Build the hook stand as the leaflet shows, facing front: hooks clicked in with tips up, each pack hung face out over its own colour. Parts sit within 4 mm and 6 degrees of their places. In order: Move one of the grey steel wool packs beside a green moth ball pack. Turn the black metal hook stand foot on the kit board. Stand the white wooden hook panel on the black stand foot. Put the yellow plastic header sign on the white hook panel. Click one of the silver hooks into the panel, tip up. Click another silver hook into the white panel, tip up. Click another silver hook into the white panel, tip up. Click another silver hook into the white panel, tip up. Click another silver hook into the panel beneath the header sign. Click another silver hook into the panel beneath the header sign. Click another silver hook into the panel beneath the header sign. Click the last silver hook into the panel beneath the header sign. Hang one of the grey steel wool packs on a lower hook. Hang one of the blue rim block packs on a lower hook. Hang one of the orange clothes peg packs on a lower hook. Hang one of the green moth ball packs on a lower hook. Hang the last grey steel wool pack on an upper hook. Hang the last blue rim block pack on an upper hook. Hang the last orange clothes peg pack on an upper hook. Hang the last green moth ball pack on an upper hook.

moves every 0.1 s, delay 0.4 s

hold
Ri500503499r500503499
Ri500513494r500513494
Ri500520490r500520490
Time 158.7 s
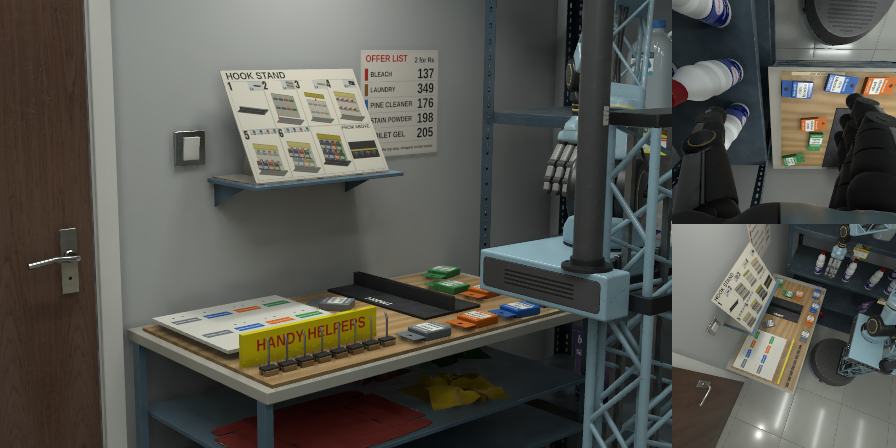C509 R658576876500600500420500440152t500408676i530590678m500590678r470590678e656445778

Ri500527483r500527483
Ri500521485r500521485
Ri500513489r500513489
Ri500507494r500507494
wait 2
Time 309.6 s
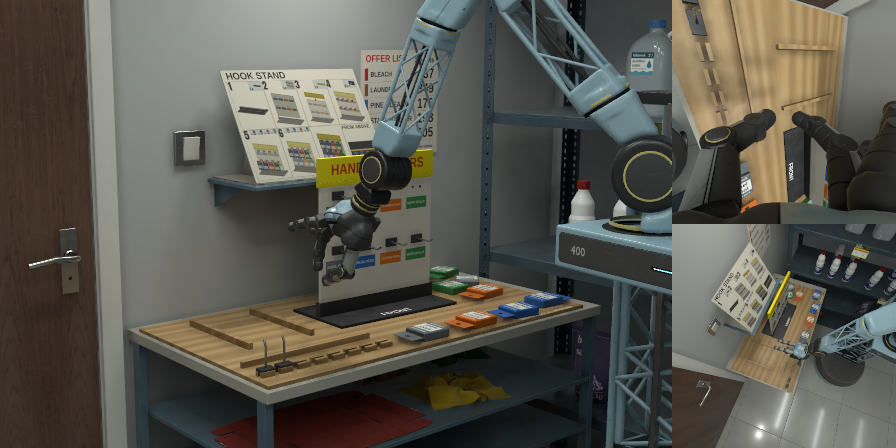C509 R496609773455582535458446573021t500477676i530624657m500521678r470622659e572447725

R479517467492497486500e472525469
R478519465492498484500e469531471
R477520462494498485500
R479520464497498490500
R487515475500499495500
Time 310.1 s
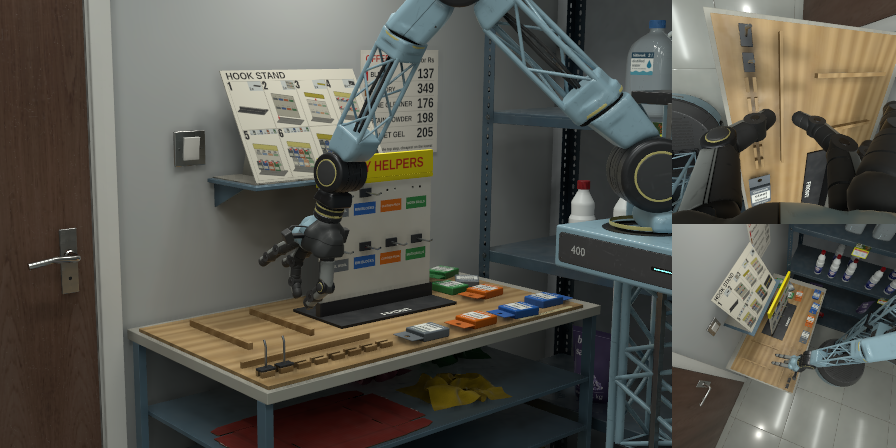C509 R485618754475595516444472578021t500477676i530624657m500521678r470622659e559456707

R494507488
hold
hold
hold
R500510499
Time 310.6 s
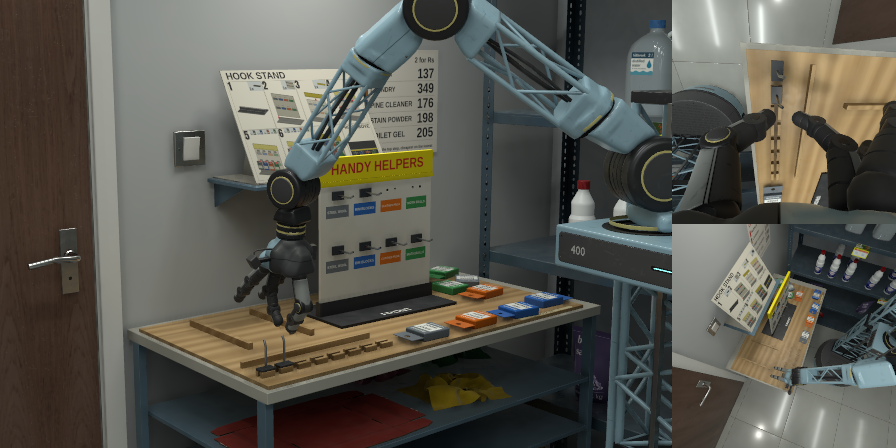C509 R476627739492599509438488577021t500477676i530624657m500521678r470622659e546470694

R499520499500499500500t500502500m500498500r500503497
R499530500t500505500m500494500
R499532500
R501529500500500501500t500505500m500494500r500503497
R501523499t500505500m500494500
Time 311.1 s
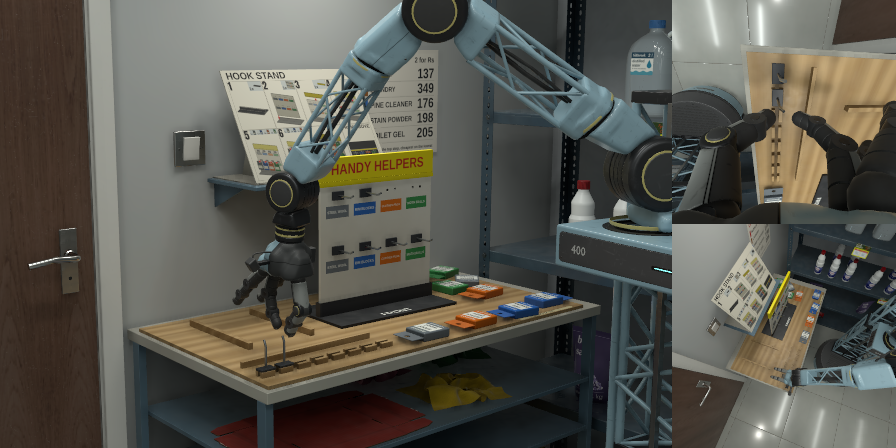C509 R475628738492599510438487577021t500477676i530624657m500521678r470622659e545471693

R500513500t500505500m500494500
Rt500505500m500494500
Rt500505500m500495500
Rt500502499i500499501m500496498
Rt500505497i500495505m500490495r500501499
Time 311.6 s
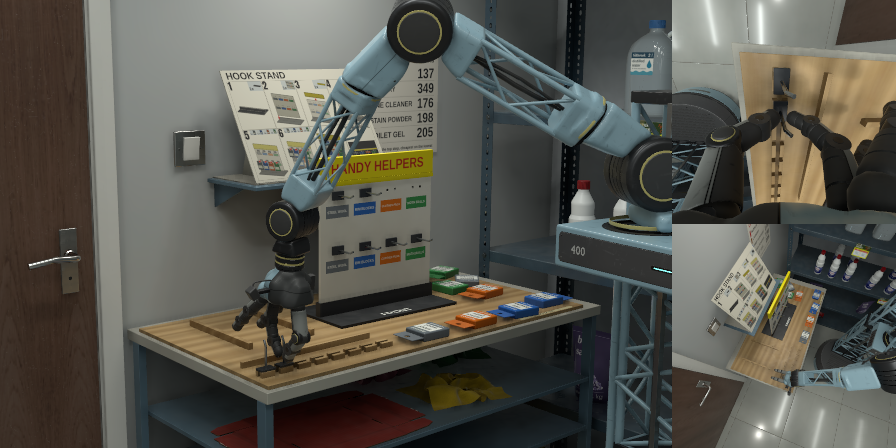C509 R475643737492599510437487577006t500483676i530624657m500513678r470621661e539480696

Rt500509495i500493506m500485492r500497503
Ri500493506r500493505
R500497500t500510496i500492506r500493506
R501488501500500501500i500492506m500486494r500492506
R502479503499500503500i500492506r500492505
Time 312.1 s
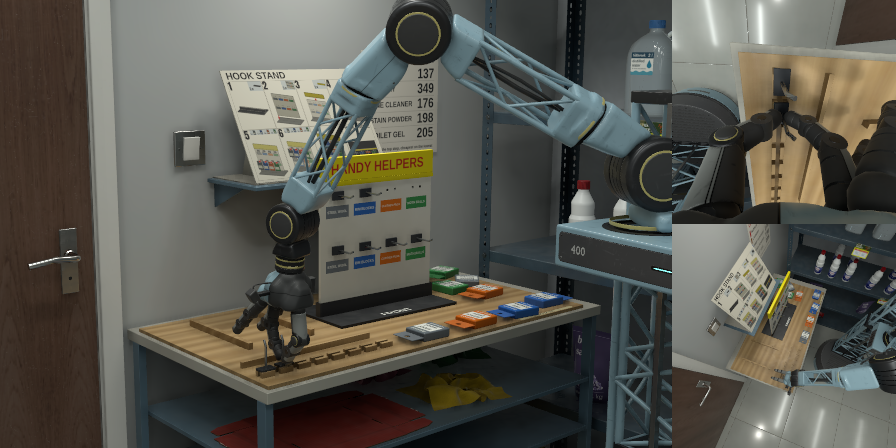C509 R475643738492599510437487577001t500485676i530622659m500509678r470619662e539480696

R506476509502498508500i500492505
R510479516506496513500t500509497i500493504r500497502
R516479524510494516500i500495503r500495503
R520476532512494517500i500494503
R524474540514495517500i500494503r500497501
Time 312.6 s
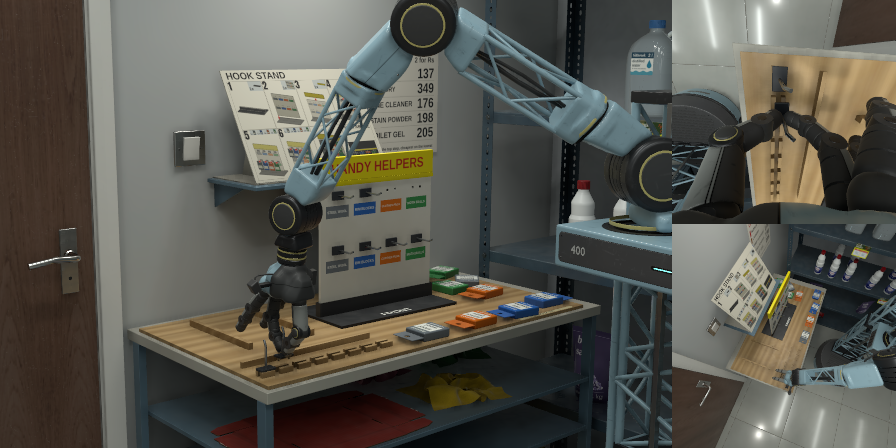C509 R475638738489599509438486577000t500486675i530610669m500509678r470607671e541477697

R527473544514496516500r500498501
R529472546514498515500i500495502r500498501
R531472548514499514500r500496502
R531473548514500513500t500509496i500496502r500497501
R531474549513500513500
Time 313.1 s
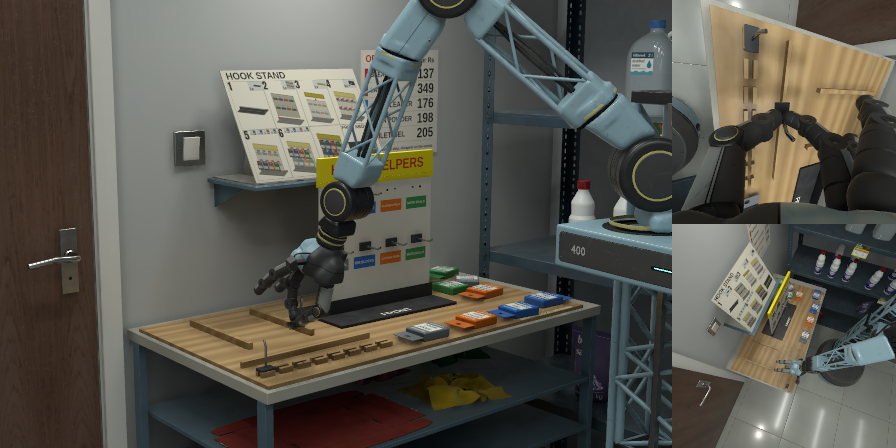C509 R484626754461589526439455565000t500486676i530600674m500509678r470601674e553461711

R531475550513501512500r500498501
R532476550513502511500r500497501
R532477549513503510500
R533478549513504510500
R534478551514504510500
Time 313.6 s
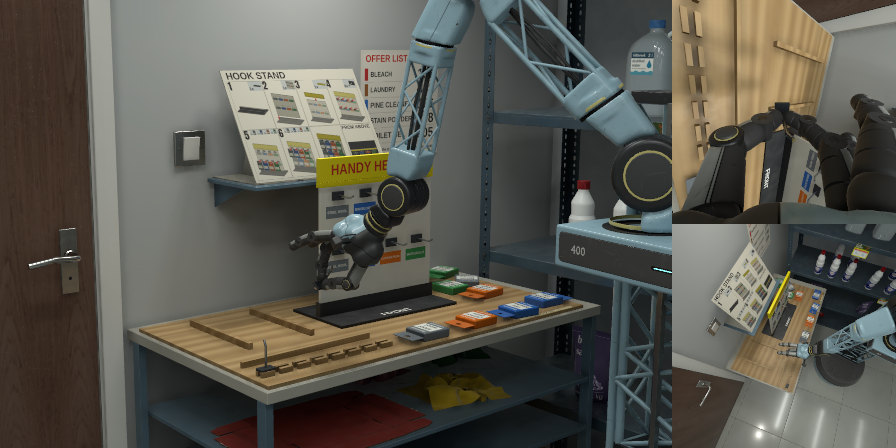C509 R499612777442569543452428550000t500486676i530595676m500509678r470598675e566453727

R533479551514504510500
R533480551514505510500
R534480551515505511500
R534481551516505511500
R534481551517505511500
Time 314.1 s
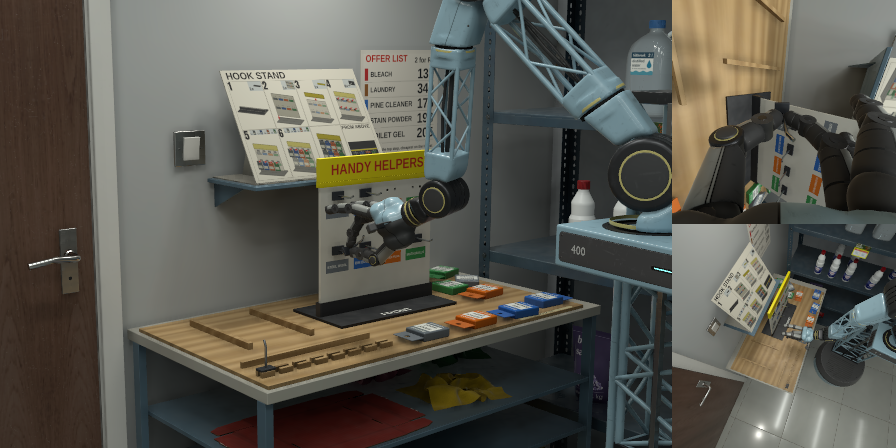C509 R515599802434547559467412534000t500486675i530595677m500509678r470595676e570453738

R533482551518504512500
R532483549518504512500
R532484549517505512500e497536541
R530485548515506512500
R525487543509507511500
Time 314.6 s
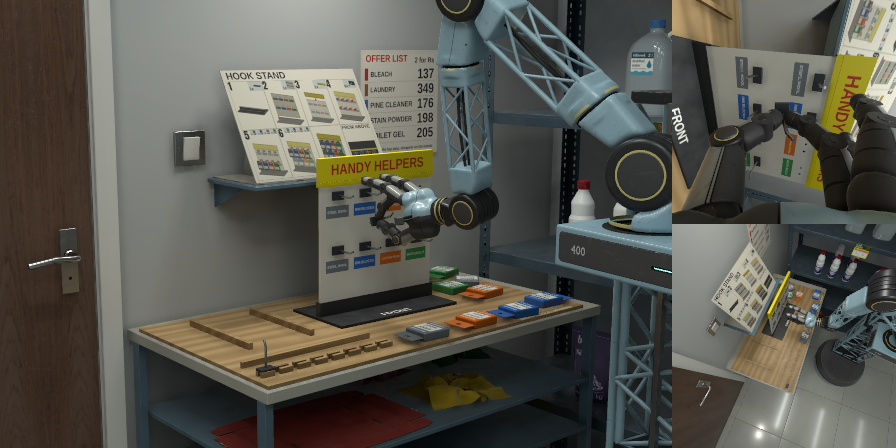C509 R530589824434521572484402514000t500486675i530595677m500509678r470595676e569461752

R517490534504506510500
R508494520501504506500
hold
hold
hold
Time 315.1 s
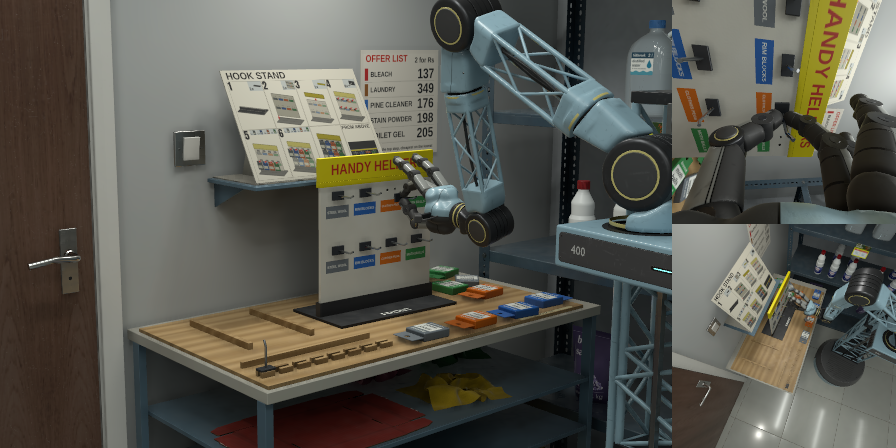C509 R546579849440488579505401489000t500486675i530595677m500509678r470595676e569475770

hold
R494499509
R488499518501499500500
R487499521
R489499517501499500500
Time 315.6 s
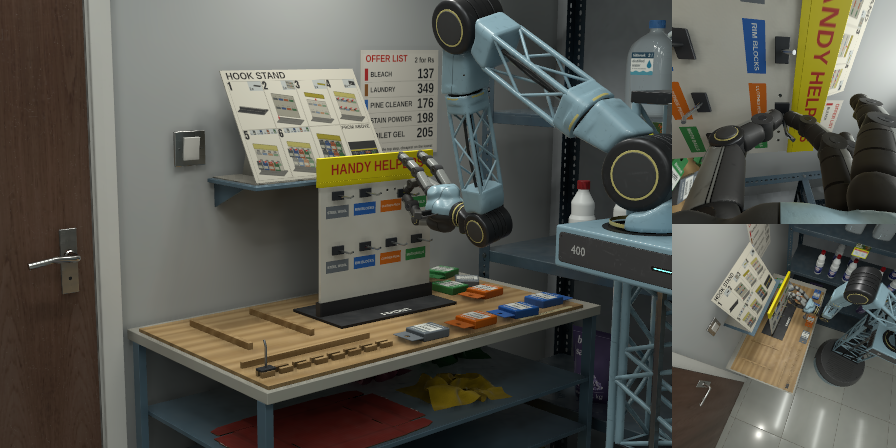C509 R548579853442486581508401489000t500486675i530595677m500509678r470595676e570476772

R491498513
R492499511
R491500512
R490500513499500499500
R489498513498500498500
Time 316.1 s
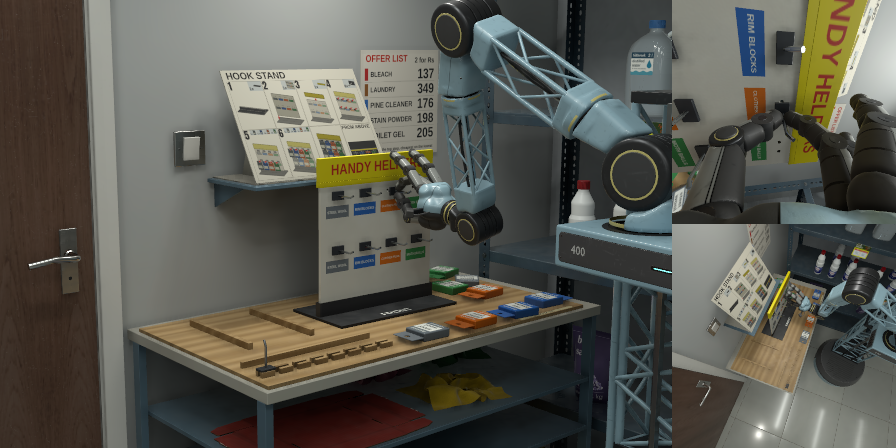C509 R543578860441485580508401487000t500486675i530595677m500509678r470595676e570478773

R487495517496500497500
R485493519495500497500
R485493519495500497500
R486496518497500497500
R487498516
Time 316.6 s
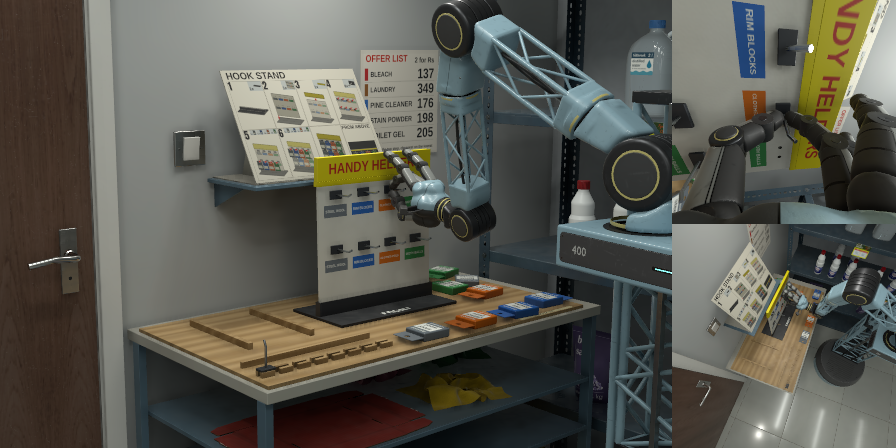C509 R539578865441487580507401489000t500488674i530595677m500510678r470595676e570478773

R489499513
R491499508
R495500503501499501500
R499501497
R503503493503500502500
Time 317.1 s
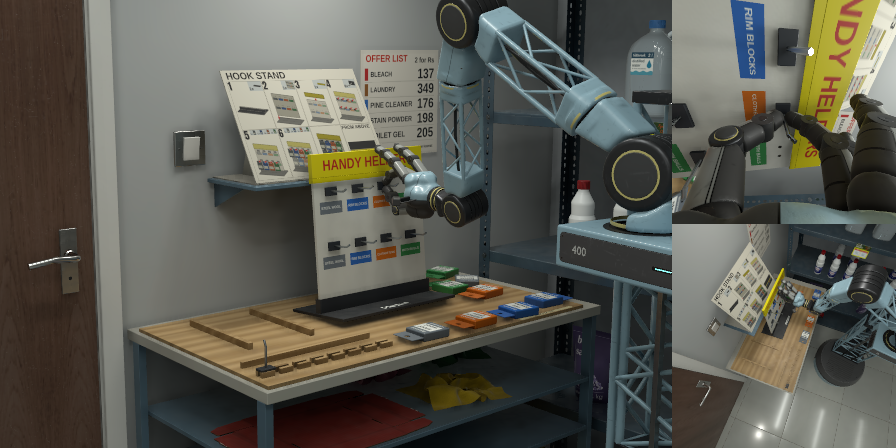C509 R536576870441494580503400495000t500488674i530595677m500510678r470595676e572473771

R504503491504500503500
R503504491505500504500e497512509
R502503492504500504500
R500502495
R500501496501499501500
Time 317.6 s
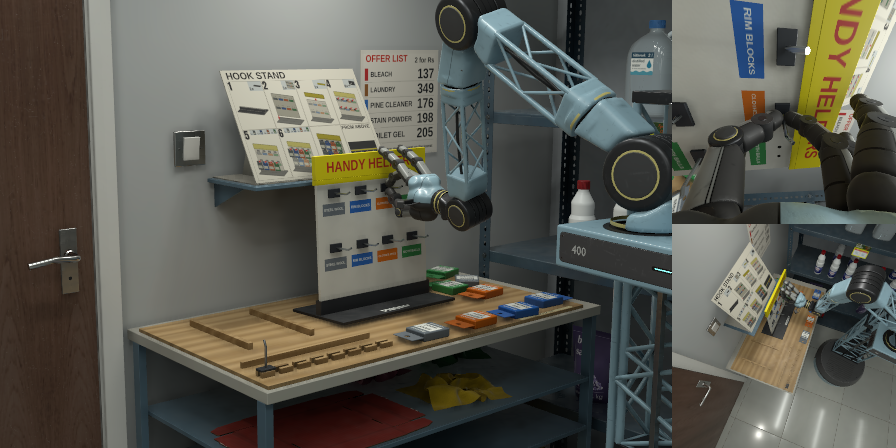C509 R538577867441491580504400492000t500487675i530595677m500509677r470595676e571474771

R499500497501499500500
hold
hold
hold
hold
